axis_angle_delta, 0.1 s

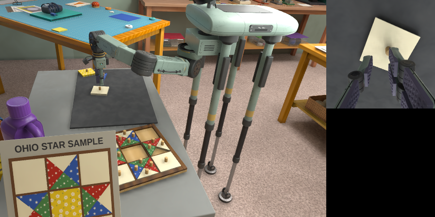R 685 -114 80, -1 1 -100, 17 -99 -1, 24. Base. Camera 716 1226 750, -24 -81 -53, -97 24 7

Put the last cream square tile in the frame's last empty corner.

position: 0.6 -1.4 -0.2; rotation: -0.58 -0.81 -0.04 0.4
base: 0.0 0.0 0.0
